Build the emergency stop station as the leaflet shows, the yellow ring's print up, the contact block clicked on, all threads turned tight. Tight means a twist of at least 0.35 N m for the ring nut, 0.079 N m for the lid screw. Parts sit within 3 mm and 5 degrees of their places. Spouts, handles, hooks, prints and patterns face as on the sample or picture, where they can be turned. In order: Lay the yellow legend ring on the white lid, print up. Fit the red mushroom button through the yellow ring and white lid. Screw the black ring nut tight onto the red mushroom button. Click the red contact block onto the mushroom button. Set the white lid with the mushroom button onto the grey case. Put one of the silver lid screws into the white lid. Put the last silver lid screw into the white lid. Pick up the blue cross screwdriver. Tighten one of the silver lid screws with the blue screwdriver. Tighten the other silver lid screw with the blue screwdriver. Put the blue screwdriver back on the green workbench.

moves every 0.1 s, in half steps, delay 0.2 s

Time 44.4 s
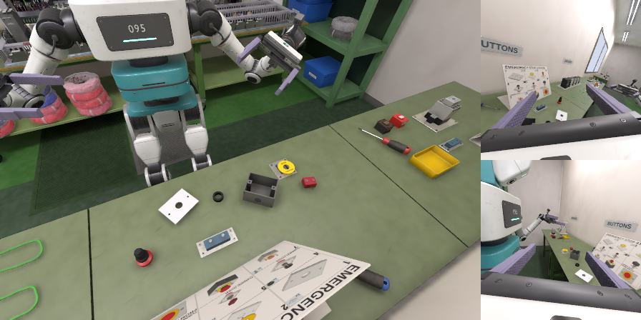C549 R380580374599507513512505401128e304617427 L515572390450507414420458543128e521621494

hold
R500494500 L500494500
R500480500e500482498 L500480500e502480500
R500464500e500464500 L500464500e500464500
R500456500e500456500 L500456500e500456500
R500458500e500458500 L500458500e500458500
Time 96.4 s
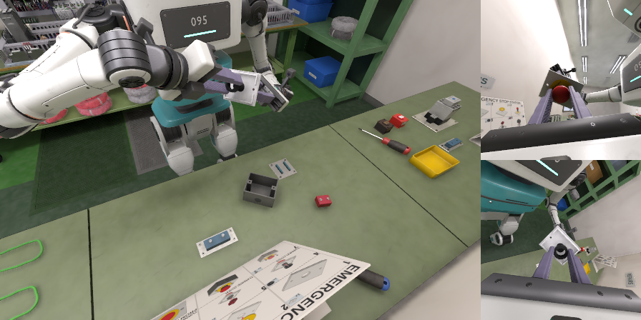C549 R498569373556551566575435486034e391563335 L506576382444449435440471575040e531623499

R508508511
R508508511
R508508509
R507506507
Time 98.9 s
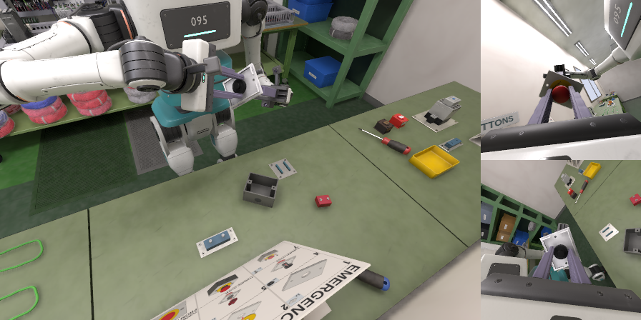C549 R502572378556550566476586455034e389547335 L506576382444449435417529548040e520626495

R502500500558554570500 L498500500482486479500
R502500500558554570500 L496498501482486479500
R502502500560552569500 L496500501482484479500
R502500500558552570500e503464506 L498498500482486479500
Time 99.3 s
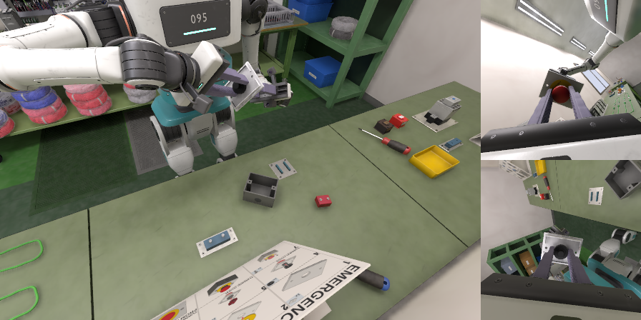C549 R502573378556550566427567512034e389541335 L506576382444449435419548533040e515626494

R502500500558554570500 L498498500480486479500
R500500500558554570500 L496498501480486479500
R500500500558552570500 L496498501481486481500
R502500500555550564500 L498498500483486481500
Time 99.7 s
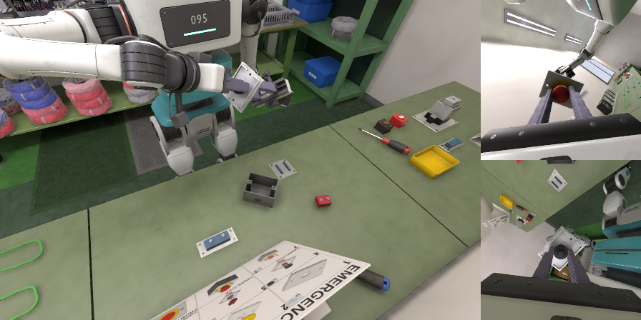C549 R502573377556550565422508562034e389533337 L505576382444449435425564515040e512627492

R502500500535532541500e505474507 L498498500488492488500
L498498500495498497500
hold
hold
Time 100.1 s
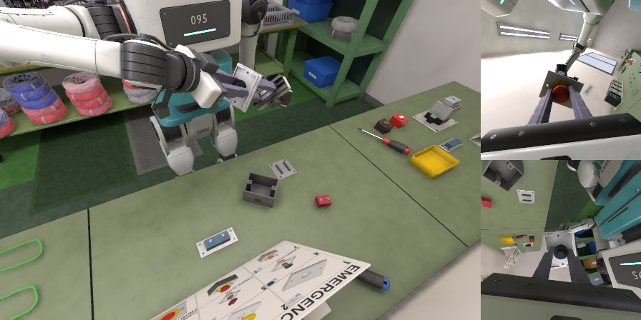C549 R502573377556551565442468575034e390528338 L505576382444449435430571505040e510627491

R502500500500500498510
R502500502500500498509
hold
hold
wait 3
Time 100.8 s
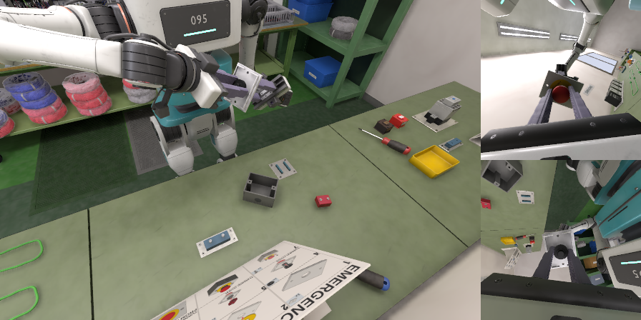C549 R502573378556551565442468575034e390528338 L505576382444449435430571505040e510627491

hold
R500500500
R498498498
R495496497495496497500 L500500500505504505500
R496496499473476472500 L500498500525522528500
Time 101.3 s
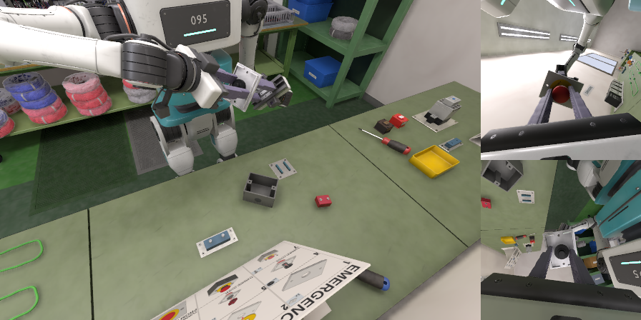C549 R502573377557550565442468575043e389528338 L505576382443449435430571505040e511627491

R498498500453456445500 L500498500545542555500
R500502500443448434500 L502498500555552566500
R500502500442446432500 L502500500558554568500
R500500502442446430500 L500500500560554567500
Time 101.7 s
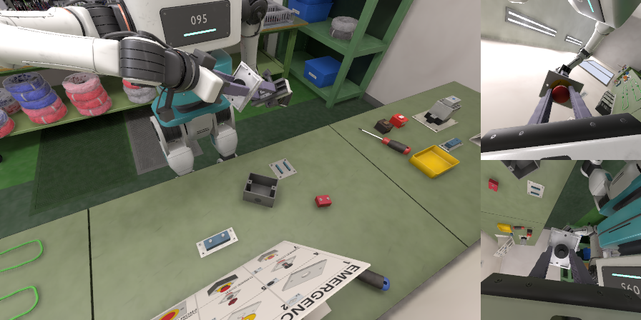C549 R502572377556551565423504563043e389533337 L505576382444449435418545536040e518626494

R500500500442446430500 L500500500560554569500
R500500500442446430500e499522496 L500498500558554570500
R500500500442446430500 L502500500558554570500
R500500500440446431500 L502500500560554567500e565474512
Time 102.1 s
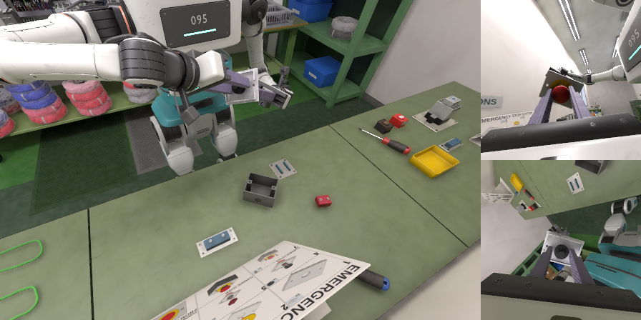C549 R502572377556551566425564514043e389540336 L505576382443449435435479573040e529623498

R500500500440446431500 L502500500560554567500
R500500502442446432500 L500500500558554568500
R498500502442446432500 L500500498558554568500
R500500500442446430500 L500500498560554567500
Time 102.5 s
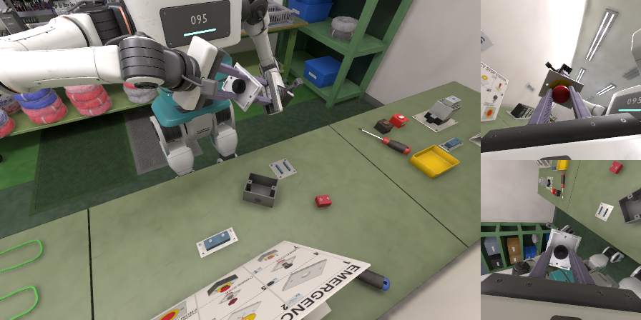C549 R502572377555551565472586456043e390546335 L506576382444448436492426567040e542617500

R500500500442446430500 L500500500560554567500
R500500500442446430500 L500500500560554567500
R500500500442446430500 L498500500558554568500
R500500500442446432500e504520499 L498500500558552568500
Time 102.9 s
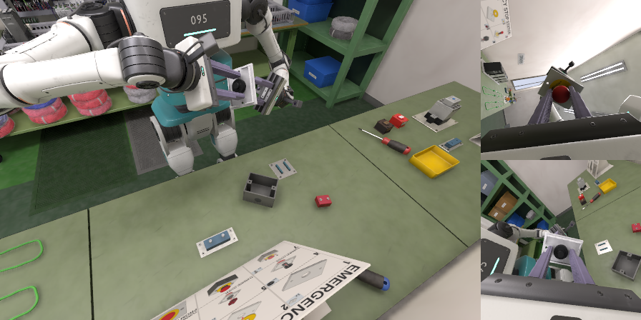C549 R502572377556551565537555425043e390554334 L506576381444448435553418519040e553611500

R500500500440446433500 L500500500560554567500
R500498502440446431500 L500500502560554567500
R500500502442446430500 L498500500558554568500
R500500500442446432500 L498498500558554568500
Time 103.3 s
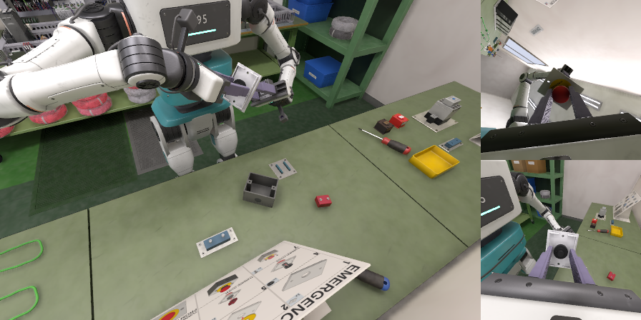C549 R502572377556552565579492439043e392559334 L506576381444449435583459461040e562605498

R500500498442446432500 L500498500558554568500
R500500500442446430500e509524503 L498498502558554568500
R500502500445450436500 L498500502555550564500
R500500500465468461500 L498500500535532539500
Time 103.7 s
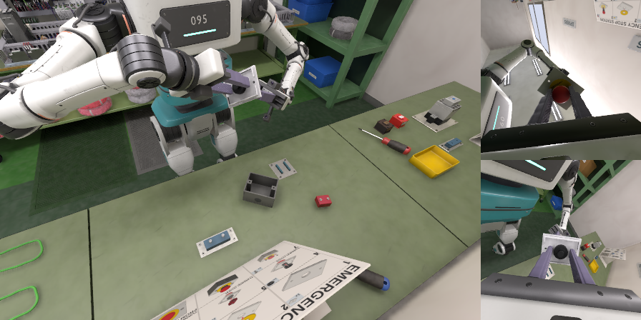C549 R502572377556551565574433489043e394565335 L505576381444449435562525426040e569599495

R500500500488488486500 L500498500
L500498500500502502500
R500500502500500500485
hold
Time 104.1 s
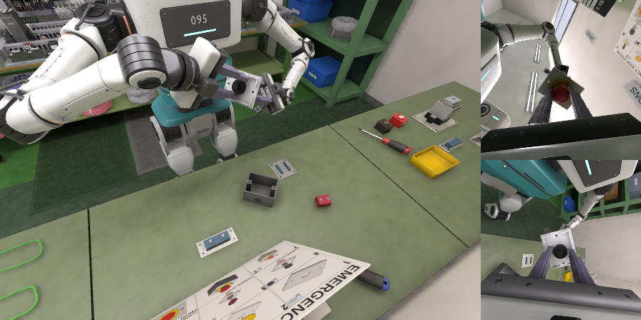C549 R502572377556551565554418518043e395567335 L505576382444449435538554425040e571596494

hold
hold
hold
hold
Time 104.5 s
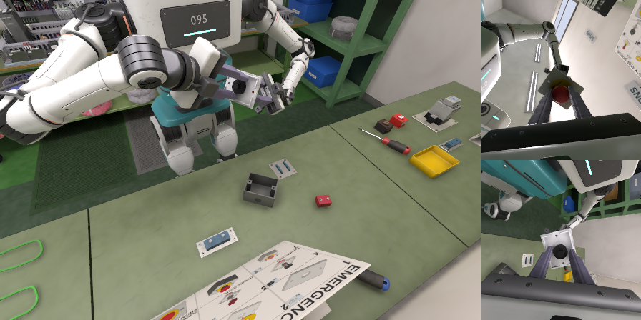C549 R502572377556551565554418518035e395567335 L505576382444449435538554425040e571597494

R500500500505504505500 L500500500495496495500
R500500500525524528492 L500500500475478472500
R500498500545544553500 L500500500453458447500
R500498500555552566500 L500500500443448434500
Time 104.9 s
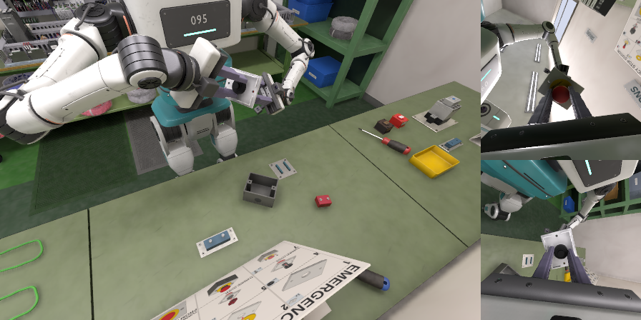C549 R502572377556551565559420513035e394566335 L505576382444449435543549424040e570598494

R500500500560552567500e489470498 L500500500442446432500
R500500498560554567500 L500500500442446432500
R500498500558554570500 L500500500440448433500
R500498500558552570500 L500500500440448433500
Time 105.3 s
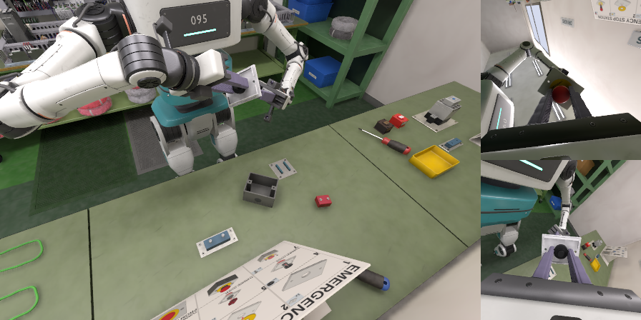C549 R502572377556551565583462458035e392560334 L505576381444449435580488441040e564603497

R500500500560552567500 L500500500442448432500
R500498500560552567500 L500500500442448432500
R500498500558552570500e496466499 L500498502440448431500
R500498500560552569500 L498498502440448433500
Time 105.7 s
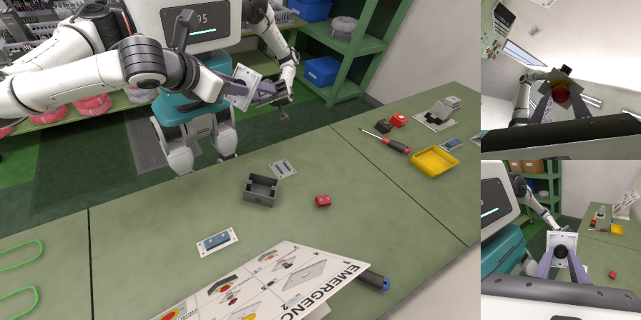C549 R502572377556551565561528426035e391555334 L506576381444449435572431492040e555610500

R500498500560552569500 L498500502440448433500
R500498500558554568500 L498498502440448433500
R500498500558554568500 L498498502440450433500
R500498498558554568500 L498500502440448433500
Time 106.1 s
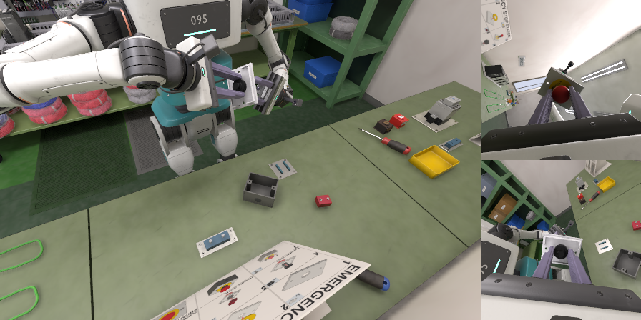C549 R502572377555551566502578437035e390548334 L506576381444449435522415548040e545616500

R500500498558554568500e499464504 L498500502440448433500
R500500498558554568500 L498500502442448432500
R500498498558554568500 L498500502442448432500
R500498498558554570500 L498500502440448433500
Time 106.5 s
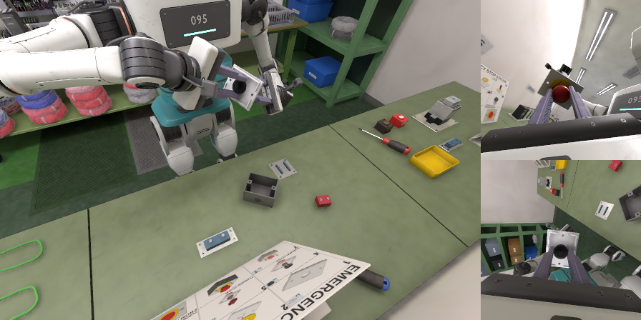C549 R502572377556551566443581485035e389542335 L506575382444448435459450576040e533622499

R502498498558554570500 L498500502440448433500
R502498498558554570500 L498500502442446432500e451512486
R500500498556552570500 L498502502442446432500
R500498498556554568500 L498502500442448432500
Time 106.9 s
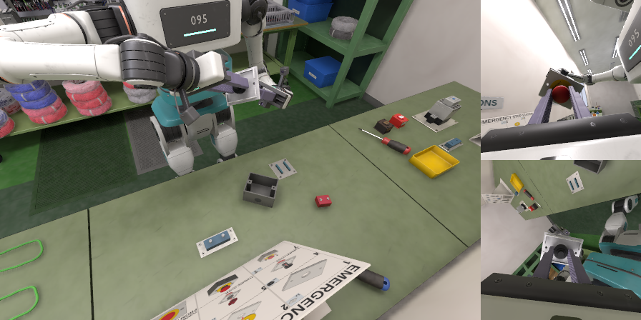C549 R502572378556550566417536543035e389536336 L505575382444448435420514559040e520626495

R500498498553550564500e502460510 L498500500445452436500
R500498498533532539500 L498500502467470459500
R500498498512510514500 L500502502490490485500
hold
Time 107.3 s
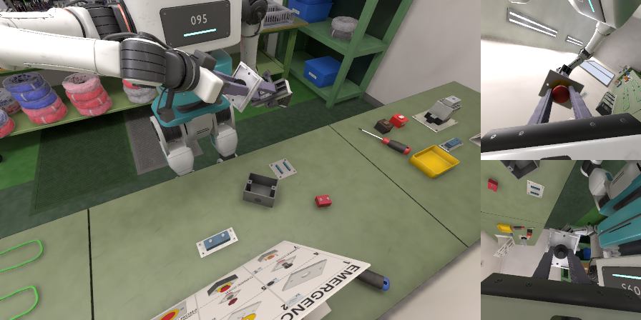C549 R502572377556551565437475574035e389529338 L505575382444448435426566511040e511627491

hold
R500498498498500498510 L500500502500502500500
R500498498498500498508
hold
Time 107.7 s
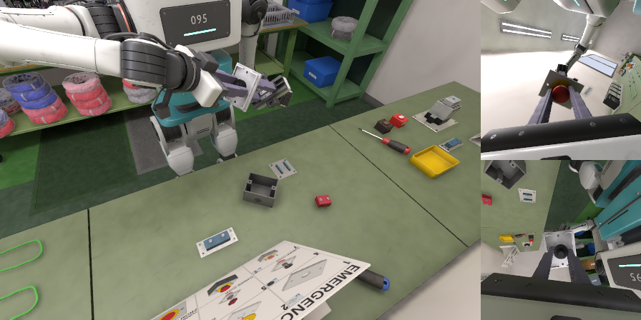C549 R502572377556551565439472574035e390528338 L505576382444449435428569508040e511627491

hold
hold
L500498502
R500500502
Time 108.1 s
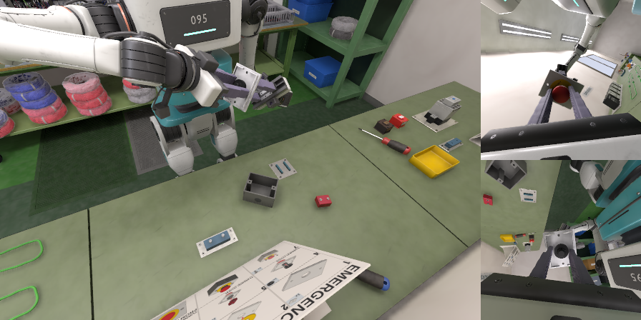C549 R502572377556551565439472575043e389528338 L505576382443449435428569509040e511627491

hold
R498500500497496496500 L500498500500502502500
R498500500477478471500 L500498500510508513500
R500500500455458447500 L500498500518516521500
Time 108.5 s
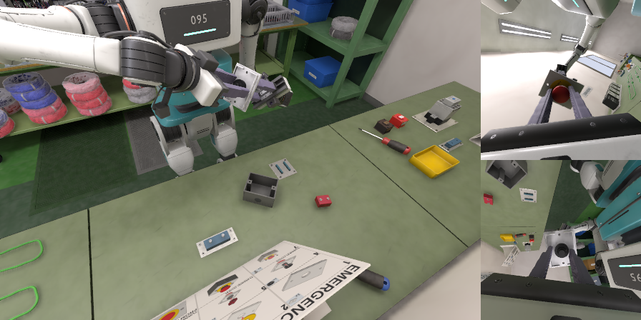C549 R502572377556551565438474574043e389529338 L505576382443449436428569510040e511627491

R500500500445448436500 L500498500520520525500
R500500500443448434500 L500500500523520527500
R500500500442448432500 L500500500523520527500
R498500500442448432500 L500498500522522525500
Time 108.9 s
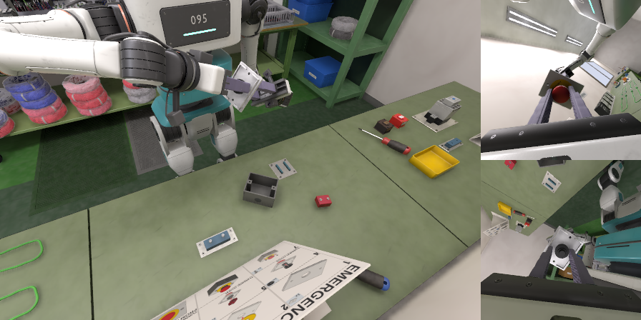C549 R502572377556551565417531546043e389536336 L505576382444449435420552529040e515626493

R500500500445448434500 L502498498523520527500
R500502500445448434500e499526496 L500500500523520527500
R500500500442448432500 L500498502521520527500
R500500500442448432500 L500498500520520525500
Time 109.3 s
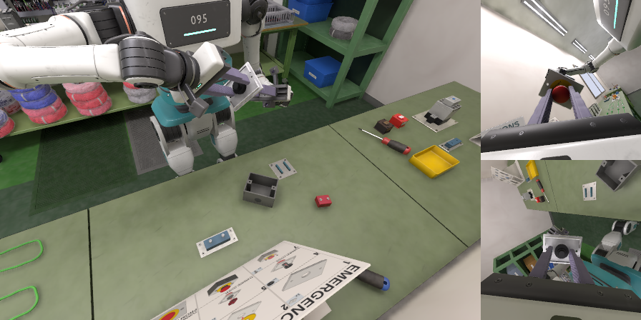C549 R502572377556551566438578492043e389542335 L505576382443449435418528549040e519625495

R500500502443448434500 L500500500522520525500
R500500500445448434500 L500500500522520525500
R500500500445448434500 L500498500521520527500
R500500500443448434500e504522497 L500500498523520527500
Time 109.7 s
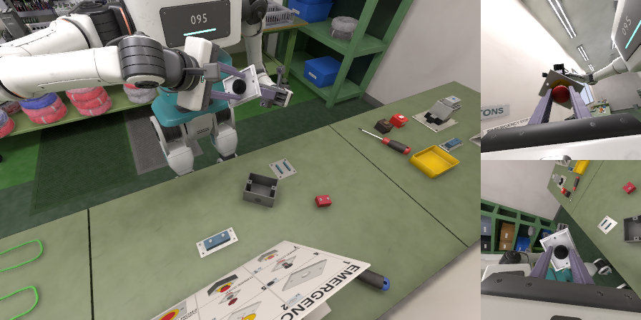C549 R502572377556551565495581441043e390549334 L505575382443449435424503564040e524624497

R500500500442448432500 L500500500522520525500
R500500502444446432500 L500498502520520525500
R500500500445446434500 L500498500521520527500
R500500500443448434500e504518499 L502500498523520527500
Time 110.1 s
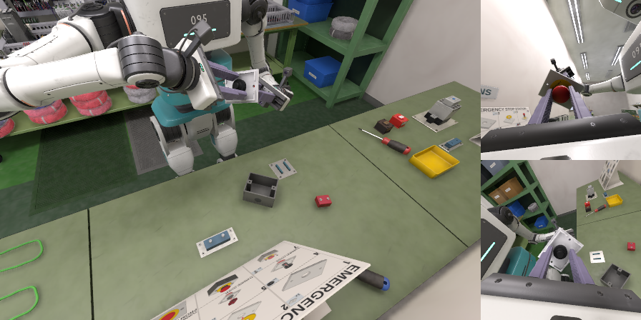C549 R502572377556551565554537425043e391555334 L505575382443449436436478574040e528623498

R500500502442448432500 L502500500522520525500
R500500500442448432500 L500498500522520525500
R500500500443448434500 L500498500522520525500
R500500500443448434500 L500500500520520525500
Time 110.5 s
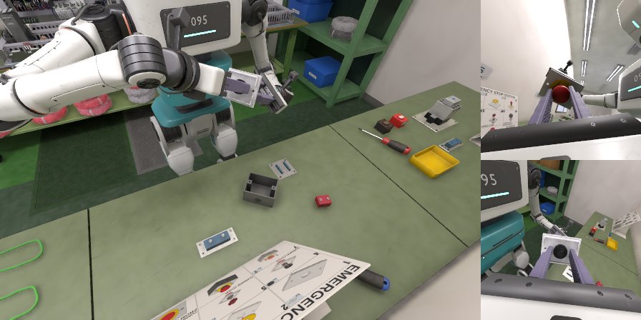C549 R502572377556551565583472451043e392560334 L506575382444449435455453576040e534622499

R500500502445448434500 L500500500521520527500
R500500500445448434500 L500500500523520527500
R500500500443446434500e509520503 L500500500522520525500
R500500500443446434500 L500498500520520525500
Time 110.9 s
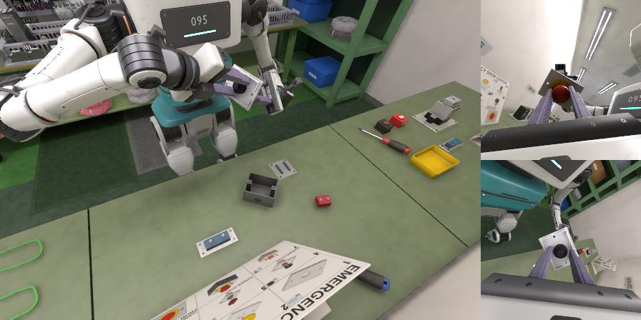C549 R502572377556551565564424504043e395567335 L506576382444449435478434572040e538620500

R500500500442448432500 L500500500523520527500
R500502500447452438500 L500502498520520525500
R500500502467470461500 L500500500512512514500
hold
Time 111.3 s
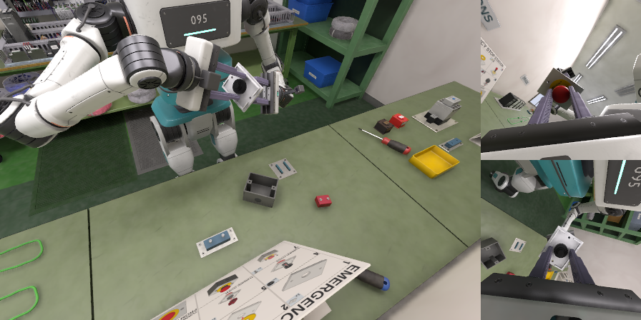C549 R502572377556551565511417555043e397572336 L506576382444448435502421561040e542618500

R500500500498498498500
R500500500500500500486
hold
hold
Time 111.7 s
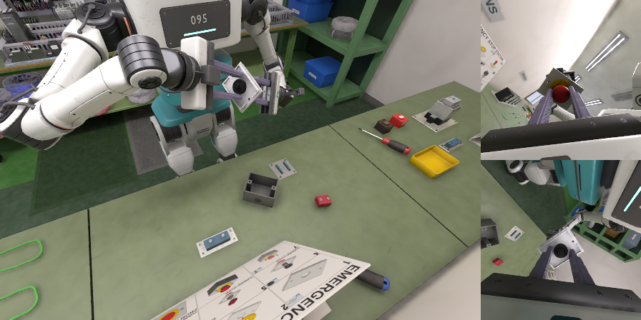C549 R502572377556551565503420560043e397572336 L506576382444449435505420560040e543617500

hold
hold
hold
hold
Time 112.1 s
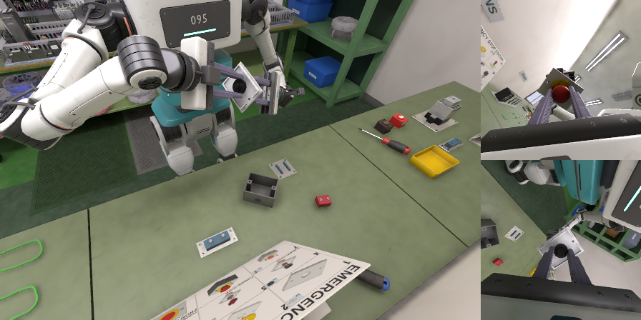C549 R502572377556551565503420560034e397572336 L506576382444449435505420560040e543617500

R500500500500500500492
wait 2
R500500500525522530500
R500500500550546559500
R500500500558554570500e485468494
R498498500558554570500
R498498500558554570500
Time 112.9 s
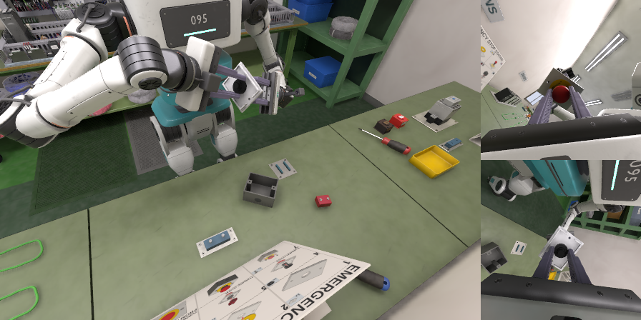C549 R502572377556551565545415528034e395568335 L506576382444448436505420560040e543617500

R500500500558554570500
R500500500558554570500
R500498500560554569500e491468497
R500498500560554569500
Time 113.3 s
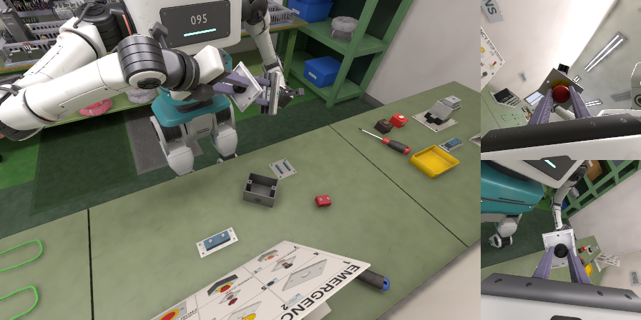C549 R502572377556551565581450469034e393563335 L506575382444448435505420560040e542618500

R500498500557550566500 L498500500
R500498500543538550500
R500498500528524534500
R500498500522518525500
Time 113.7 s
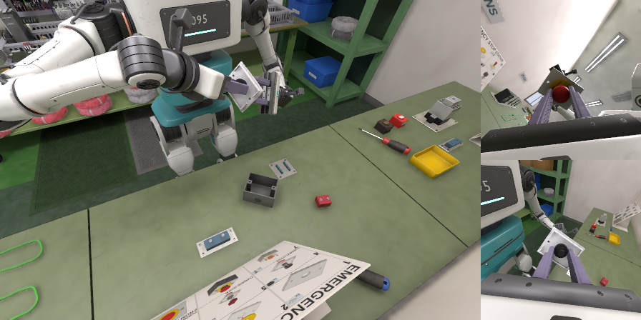C549 R502572377556552565573508432034e391557334 L506575381445448435505420560040e542618500

R500498500522518523500
R500500500495496495500 L500500500500500498500
hold
hold
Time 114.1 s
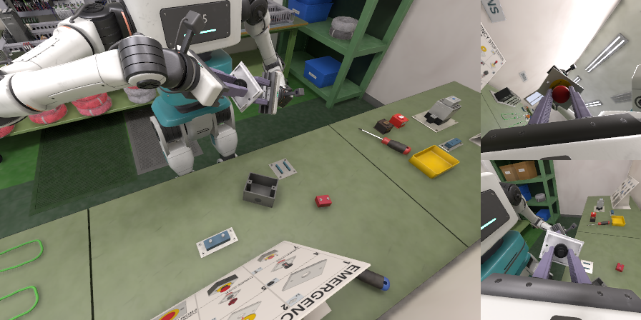C549 R502572377555552565566521428034e391556334 L506575381444448435504420560040e543618500

hold
hold
R500500500512512514500 L500500500503502504500
R500500500525524530500
R500500500533532539500
